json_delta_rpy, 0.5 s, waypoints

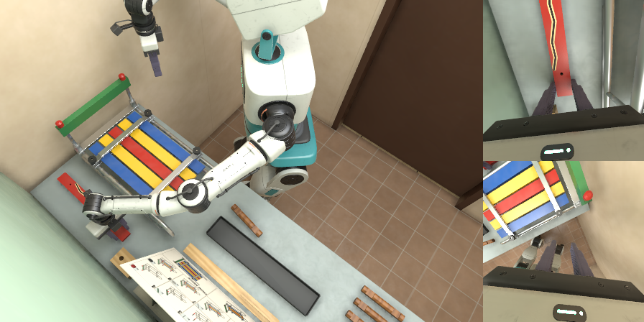R 440 -71 333, 0 0 -100, 22 -98 0, 37. L 603 406 15, 0 0 -100, -68 -73 0, 39. Base. Camera 205 801 1255, -4 -47 -88, -100 5 2

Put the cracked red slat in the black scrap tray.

{"right": {"position": {"x": 0.1, "y": 0.0, "z": 0.0}}, "left": {"position": {"x": -16.8, "y": 10.9, "z": 103.1}, "rotation": {"roll": 0.0, "pitch": 0.1, "yaw": 0.0}, "grip": 0.19}}
